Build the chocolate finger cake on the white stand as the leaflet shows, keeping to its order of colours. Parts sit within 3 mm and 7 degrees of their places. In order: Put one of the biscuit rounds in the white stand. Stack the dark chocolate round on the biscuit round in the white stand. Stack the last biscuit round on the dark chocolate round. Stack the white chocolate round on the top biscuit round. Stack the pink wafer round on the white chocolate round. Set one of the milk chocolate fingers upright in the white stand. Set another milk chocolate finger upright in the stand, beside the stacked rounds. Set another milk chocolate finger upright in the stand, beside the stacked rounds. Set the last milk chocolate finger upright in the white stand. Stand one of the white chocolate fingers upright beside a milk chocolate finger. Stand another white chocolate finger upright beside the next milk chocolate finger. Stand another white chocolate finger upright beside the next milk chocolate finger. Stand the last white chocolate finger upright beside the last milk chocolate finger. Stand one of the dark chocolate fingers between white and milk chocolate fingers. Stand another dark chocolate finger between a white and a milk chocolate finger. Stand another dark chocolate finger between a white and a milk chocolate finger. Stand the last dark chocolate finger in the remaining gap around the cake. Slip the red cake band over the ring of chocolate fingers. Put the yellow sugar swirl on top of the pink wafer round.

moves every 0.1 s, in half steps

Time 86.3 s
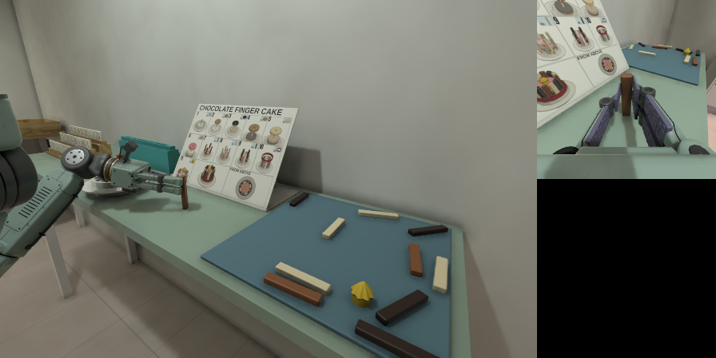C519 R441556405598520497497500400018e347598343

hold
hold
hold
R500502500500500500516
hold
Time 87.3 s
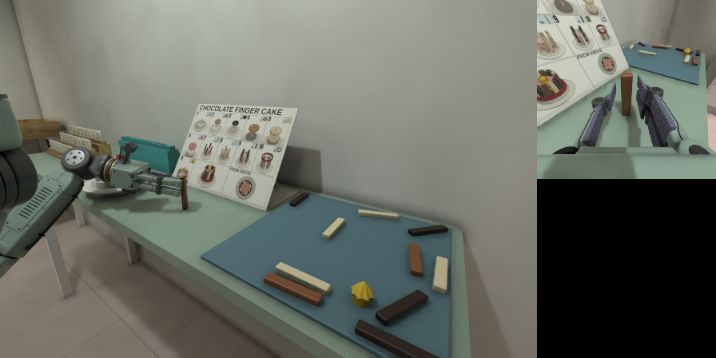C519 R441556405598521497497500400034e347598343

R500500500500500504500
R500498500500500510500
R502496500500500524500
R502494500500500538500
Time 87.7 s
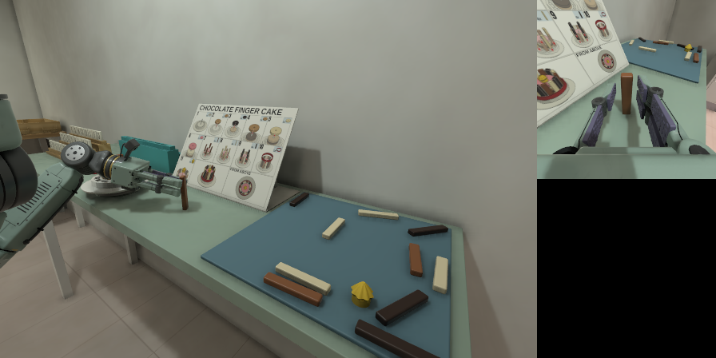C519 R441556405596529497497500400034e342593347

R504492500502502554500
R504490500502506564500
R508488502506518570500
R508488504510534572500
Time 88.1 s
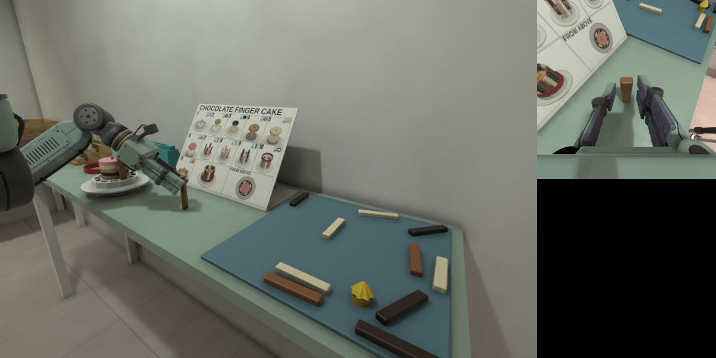C519 R442554405574567493491500400034e331562372

R510490502514554570500
R510490502520568568500
R512492500530578562500
R510494498536580554500
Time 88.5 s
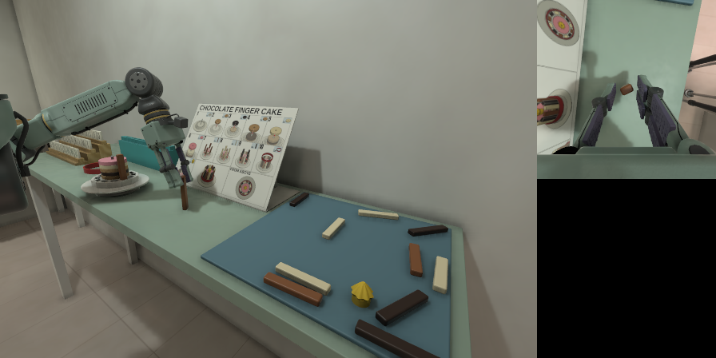C519 R444552405533593483453500411034e346529398

R508496496536582542500e570378540
R506498496530582528500e536364502
R502500498520580514500e514408490
R500500500510578504500
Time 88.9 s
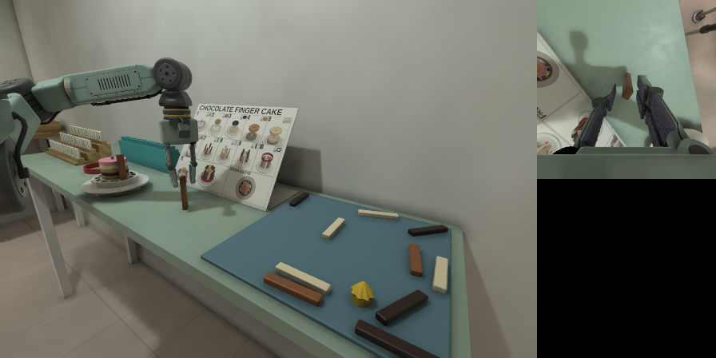C519 R445551404500600499408499460034e356506402

R500500500502570500500e500504502
R500500500500556498500e494486492
R500500500500536500500
R500500500500518500500
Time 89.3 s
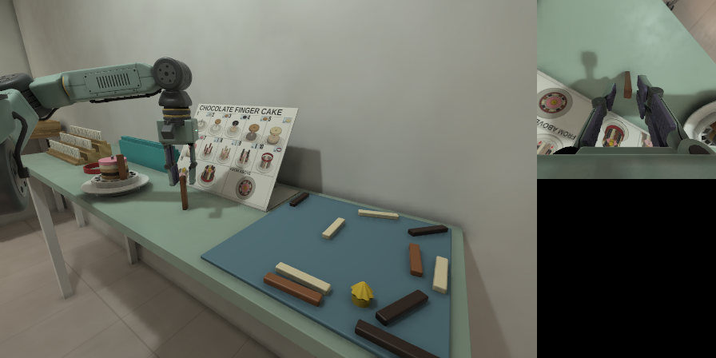C519 R445551404500600500400500500034e356504401

R500500500500506500500
hold
hold
R496500500
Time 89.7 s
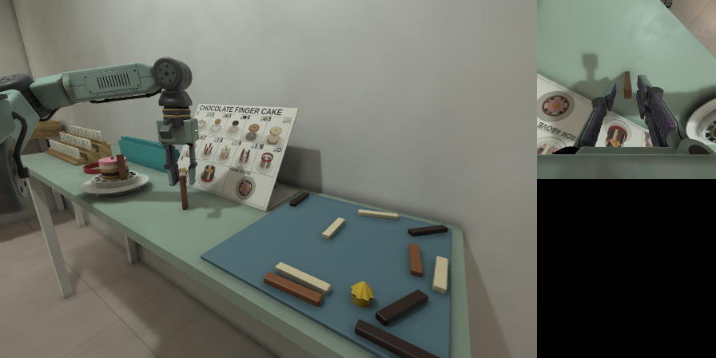C519 R445551404500600500400500502034e356504402

R496498502500500500476
R496498502
hold
hold
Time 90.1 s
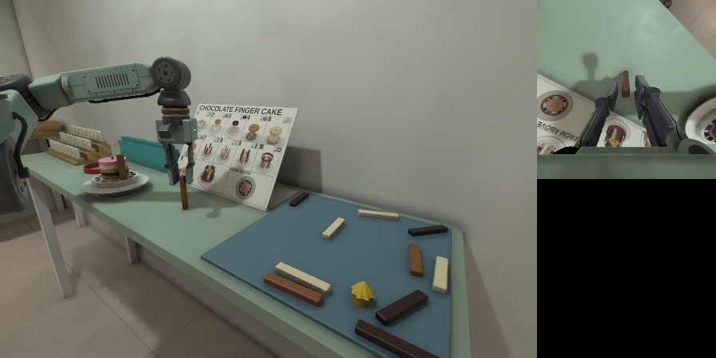C519 R445551405500600500400500503027e356505401

hold
hold
R500498500500498500497
R494490504500496500500
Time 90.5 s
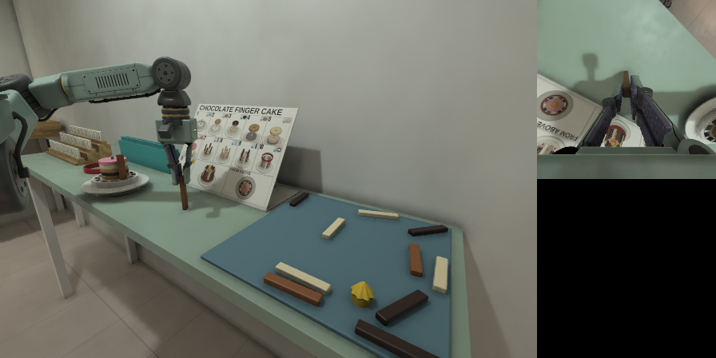C519 R445551405500600500400500502012e356504401

R486474514500492500497
R464446534500482500500
R444426554500470500500
R426432568500462500500
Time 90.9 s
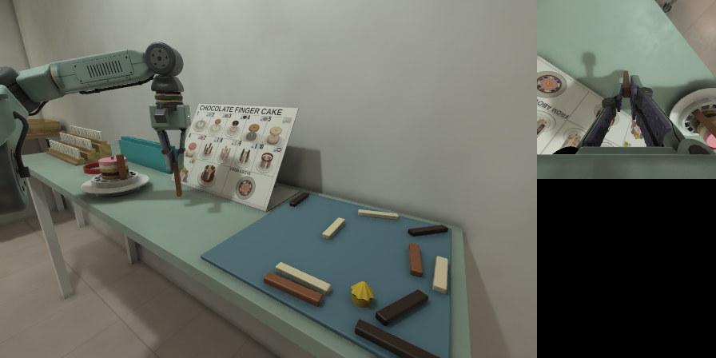C519 R438541411500600500401500490012e351501397

R417452579500456500500e458480458
R415478583500454500500e462490462
R413492587500452500500e466498468
R413502583500454502500e474502476
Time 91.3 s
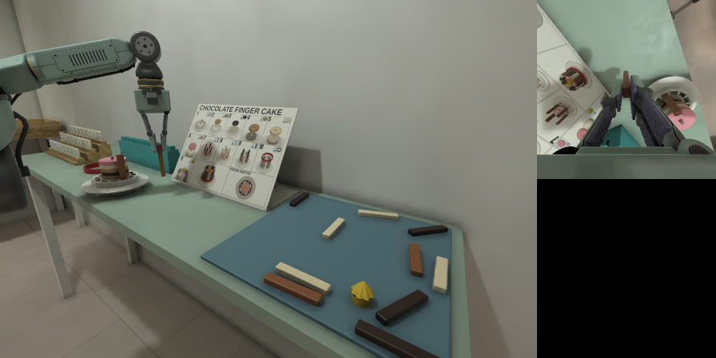C519 R421534428501600500409501458012e343499389

R413502583500454502500
R413502585502452502500
R413502583502454502500
R414504563502458502500
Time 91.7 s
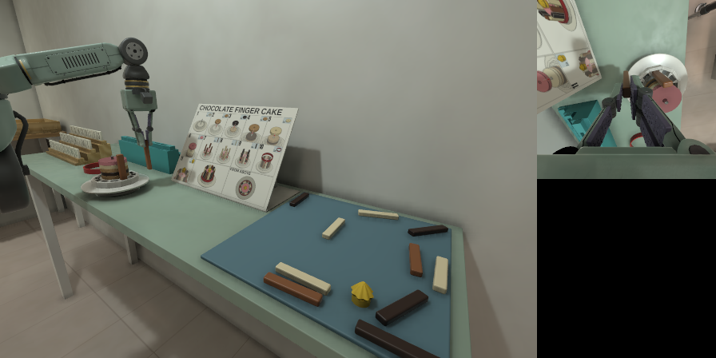C519 R403534446500600499428500431012e340499386

R420504543502464500500
R444502522502476500500
R468500510502486502500
R488500502
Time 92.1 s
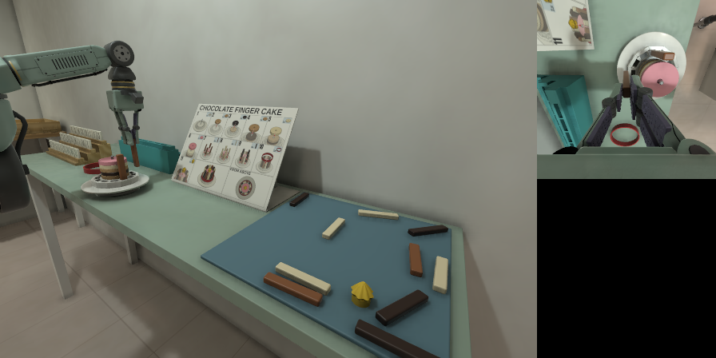C519 R390535452500600500443500418012e337499384

hold
R500500500500500500500
hold
R500500500
R498500496
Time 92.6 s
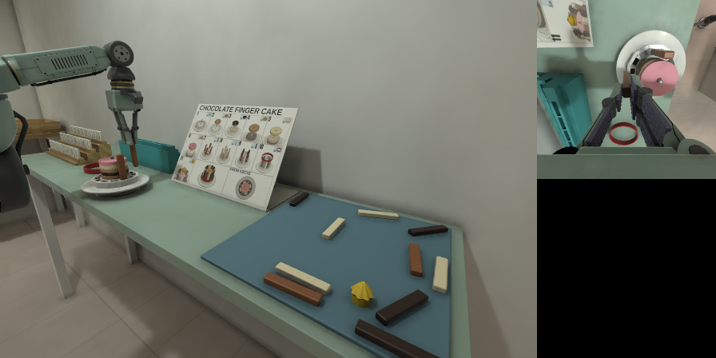C519 R390535452500600500443500418012e337499383

R494500492
R490504484
R488508480
R490518484
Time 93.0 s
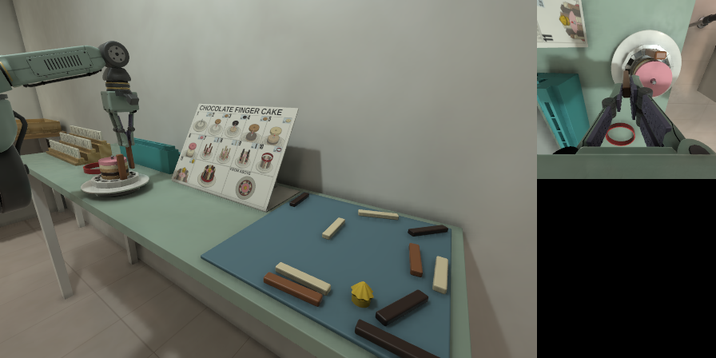C519 R388536448500600500443500418012e334500381

R494528494
R498534498
R500532500
R502522500
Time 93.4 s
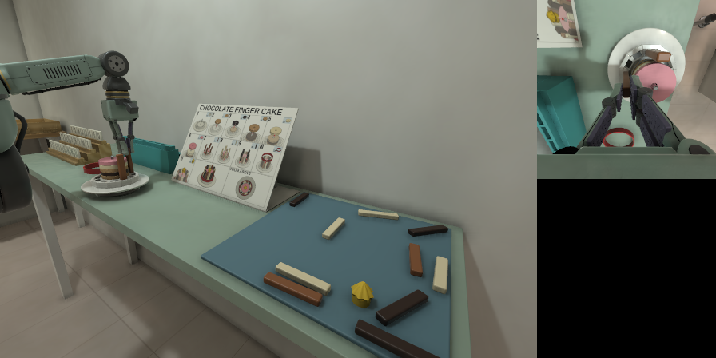C519 R387542448500600500443500418012e332503380

R500512500
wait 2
R500500500
hold
R500500500500500500510
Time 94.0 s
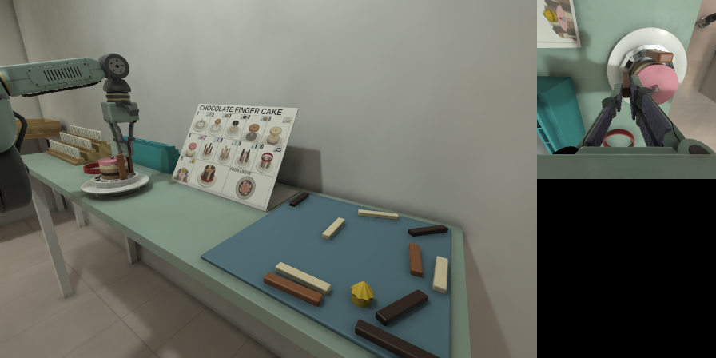C519 R387543448500600500443500418012e332504380

hold
hold
hold
R500498500
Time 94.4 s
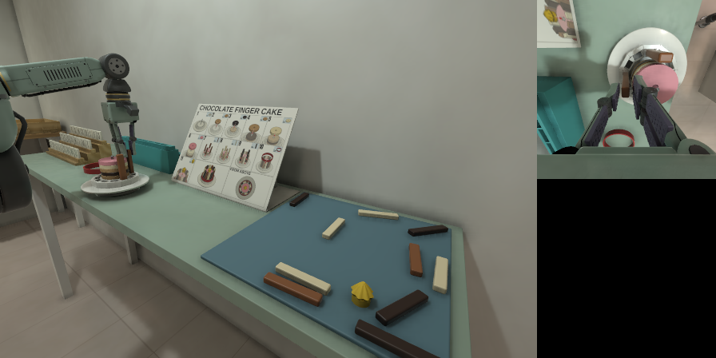C519 R387543448500600500443500418022e332504380

R500486500
R500472500
R504456498500502500500
R512452494500504500503
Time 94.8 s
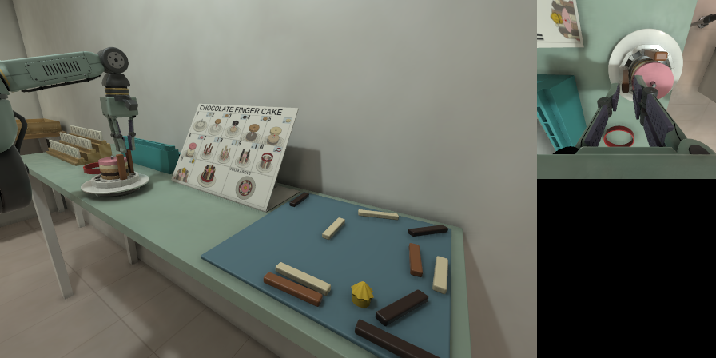C519 R388538448500600500443500418022e333501380

R536468480500508502500
R564494466502514502500
R590510451502520502500
R602514443502522502500
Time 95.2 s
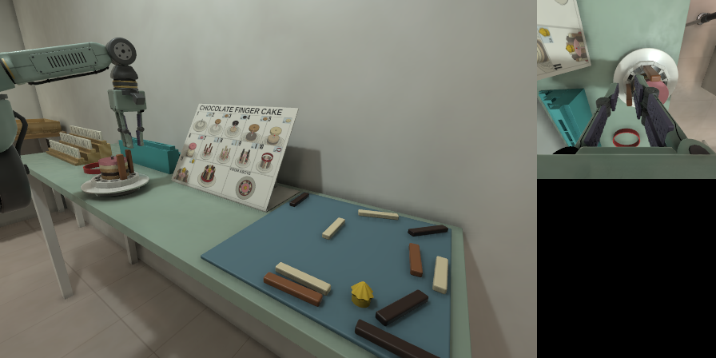C519 R399535441499600501435500424025e336499382

R610516439502524502500
R612518437502526502500
R610516437502526502500e546484538
R612516437502526502500e554482542
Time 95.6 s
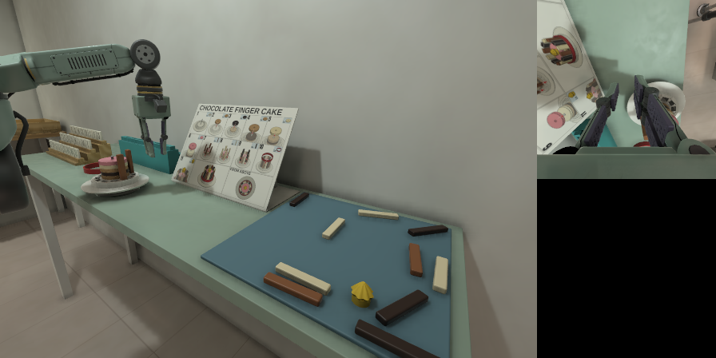C519 R422538428497600504422500437025e344496389

R610516439502524500500e562484544
R612518437502524500500
R608518439502524500500
R610516437502526500500
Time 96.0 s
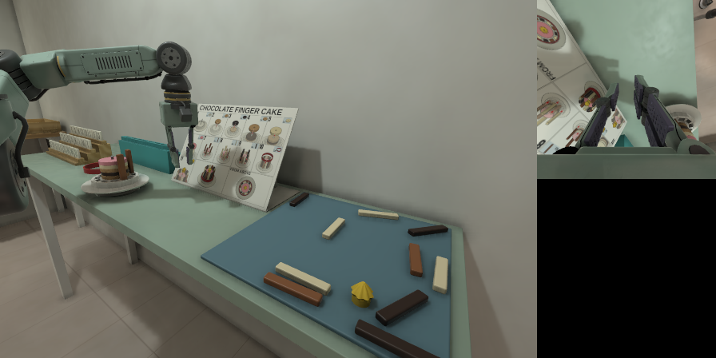C519 R445542415496600506413500451025e358493398

R612516437502526500500
R612516437502526500500e606506547
R610516439502524500500e614522547
R610516439502524500500e618516537
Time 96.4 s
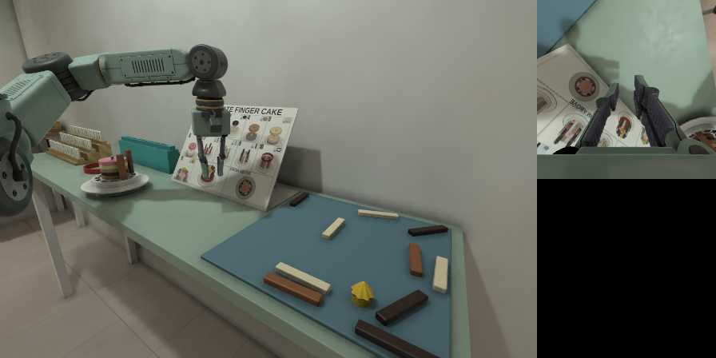C519 R468545401496600509405499469025e381493408

R610518439504524500500
R612518437504526500500
R610516439504526498500
R610516439504526498500
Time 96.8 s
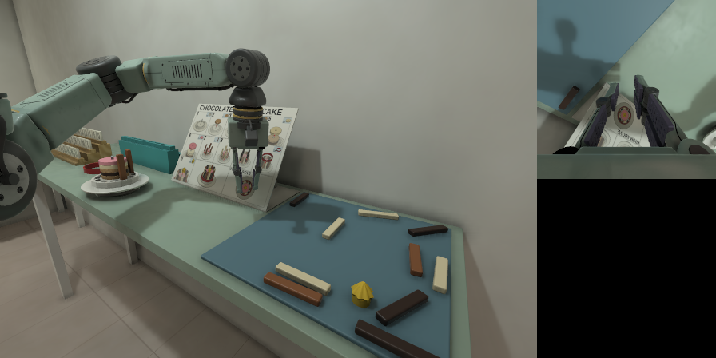C519 R491549388497599512401499486025e407493410

R608516439504524498500
R612516437504526498500
R610516439504526498500
R610518439502526498500
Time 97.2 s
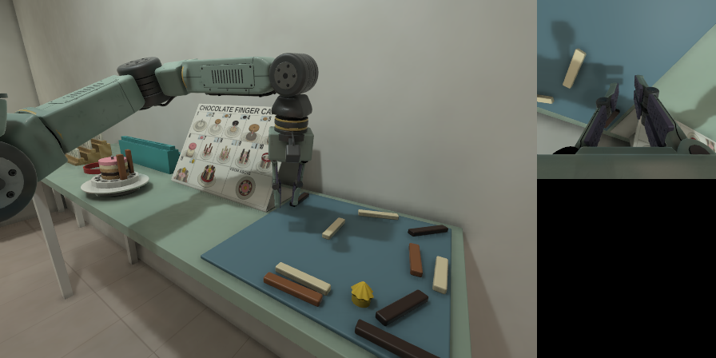C519 R513552375500599515400499504025e432494405

R612518439502524498500
R612518439504524498500
R610516439504526496500
R612516437504526496500
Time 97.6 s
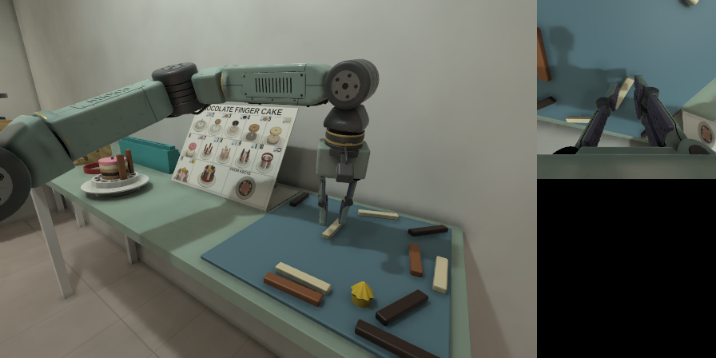C519 R536556362503599516402499522025e455498394

R612516439504526496500
R608516443504524496500
R602518445504524496500
R590516453504522496500
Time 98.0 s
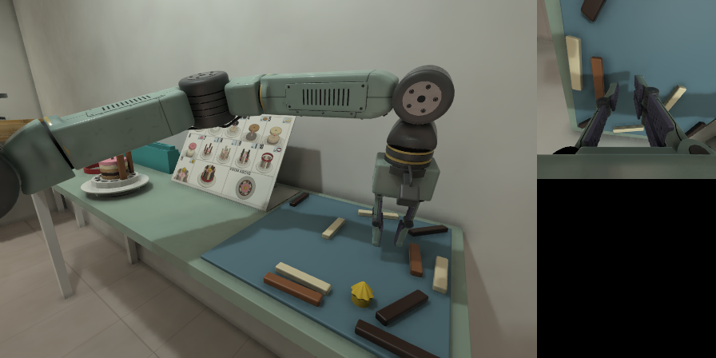C519 R558559349507598518408499539025e473503377

R564512468502514496500
R534504486502508498500
R514500498
R504500502500500498500
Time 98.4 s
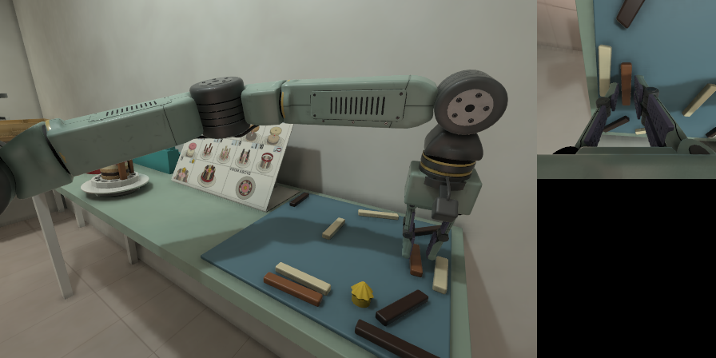C519 R567561344508598519411499546025e479505368

hold
hold
R500512502
R498522502
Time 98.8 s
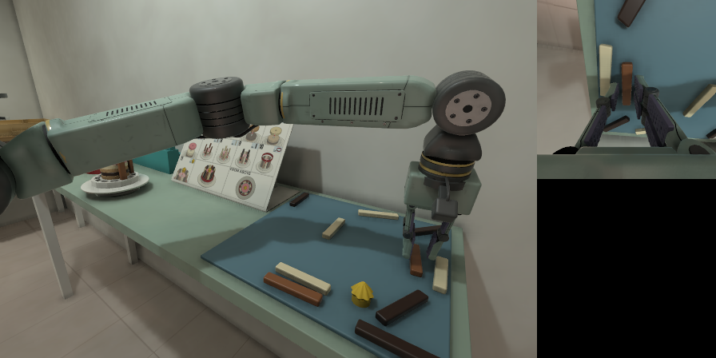C519 R567562344509598518411500545025e479506368

R498528502
R500524500
R500516500
hold
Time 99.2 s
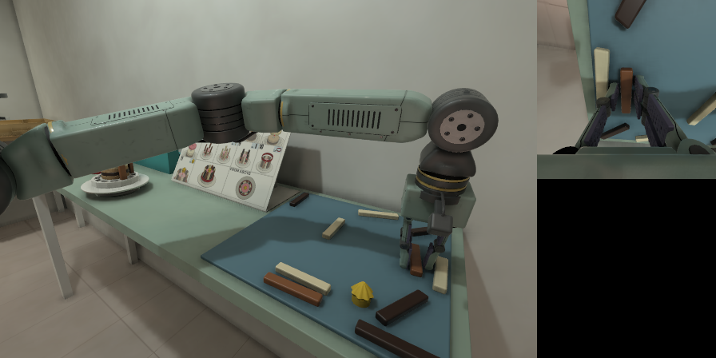C519 R567567344509598519411500545025e479508369

hold
R500502500500498500490
hold
hold
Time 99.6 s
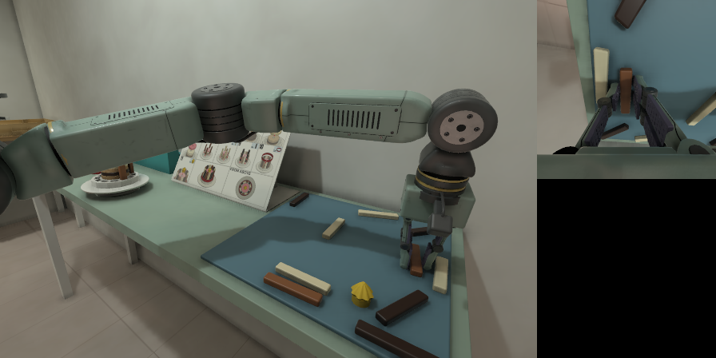C519 R567567344509598519410500544019e479508369

hold
hold
R502500500500500500495
hold
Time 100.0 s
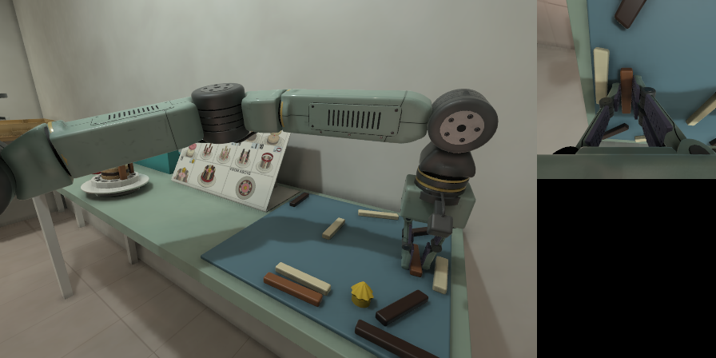C519 R567567344509598519410500544018e479508369

hold
hold
R492488504500498500500
R478470510500490500500
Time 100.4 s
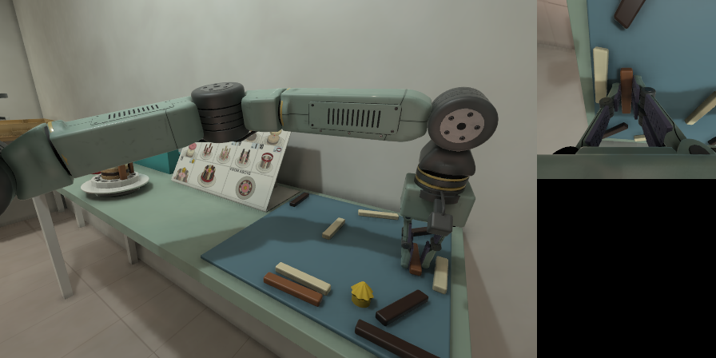C519 R566565344509598519410500543017e479508369

R450440526500476498500
R420420539500464500500
R398432551498454502500
R388458555498448502500
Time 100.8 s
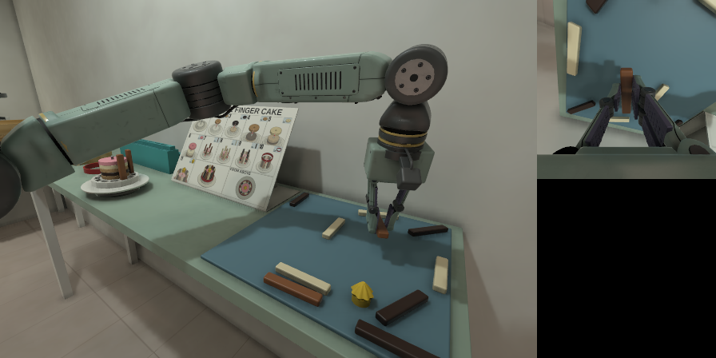C519 R549552353505598520402501518017e468498380

R386484557500446502500
R384494557500444504500
R382498557498444504500
R382500559496444502500
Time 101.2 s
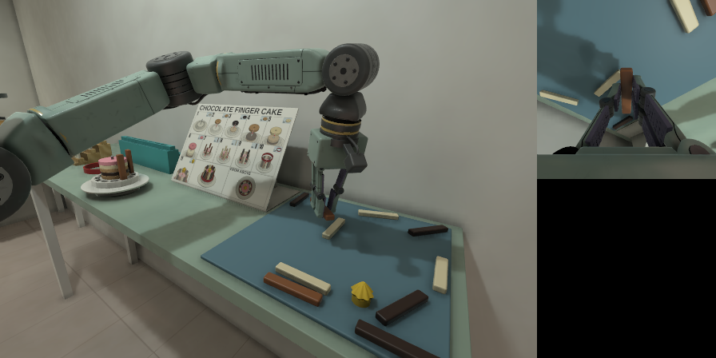C519 R529550363498598520401501484017e451492394

R382500561486444498500
R382502561474444492500e356518573
R382502561458446480500e325570583
R380502563450448468500e290604575
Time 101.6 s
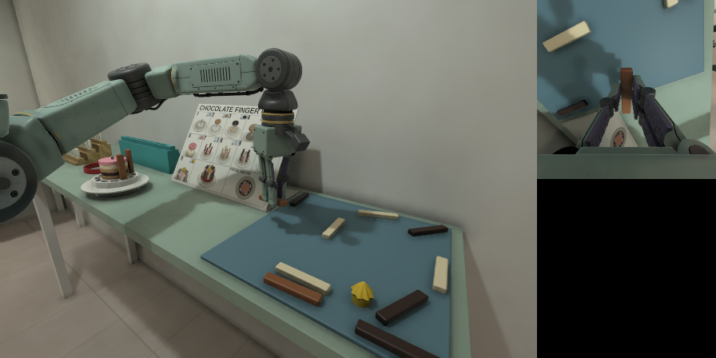C519 R502551377503600498418501443017e421496409

R382502563448450460500
R382502561450450454500
R386504555456452450500
R386504553460452448500
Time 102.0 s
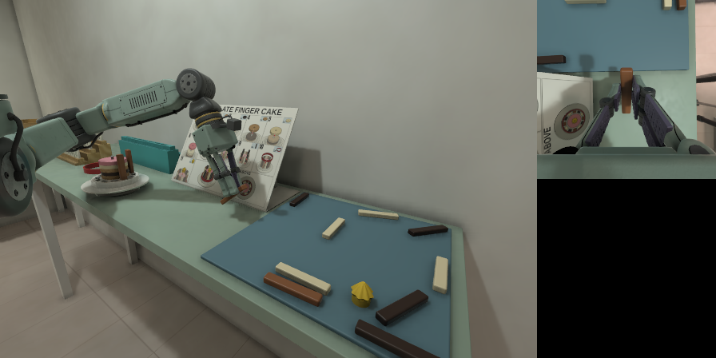C519 R478551390541587473443501418017e372523412

R384506553466452444500
R380506553470450440500
R382508551476450438500
R386510549482452436500
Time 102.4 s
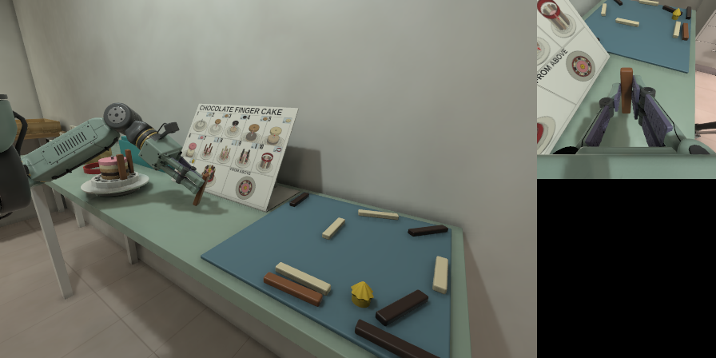C519 R453552401582554480477500403017e336560381

R396514543490456440500
R410524537494462450500
R434528526498470464500
R464526516500482480500
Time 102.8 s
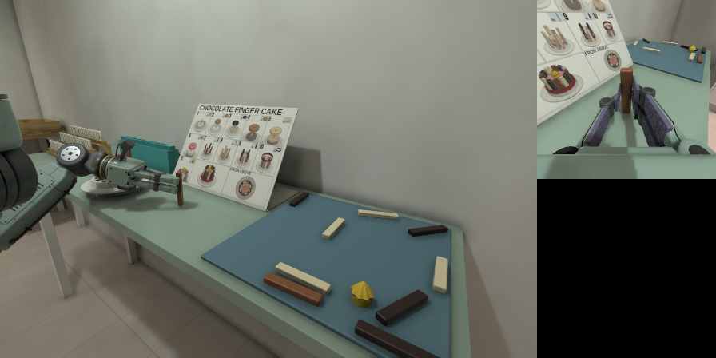C519 R437557407598522502502500400017e339591342

R488520506500494492500
R498512502
hold
hold
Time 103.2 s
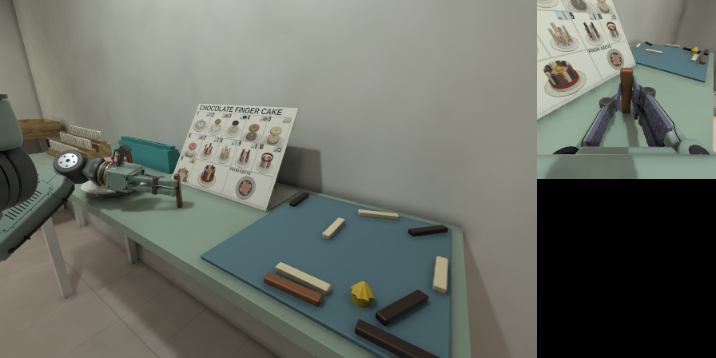C519 R436558408598520503503500400017e342595338

R500502500500500502516
hold
hold
hold
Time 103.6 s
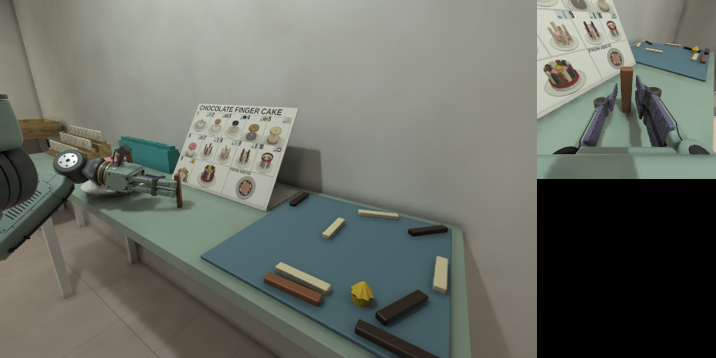C519 R436558408598520503503500400029e342595338

hold
hold
R500500500500500502500
R500500500500500504500
R500498500498500512500
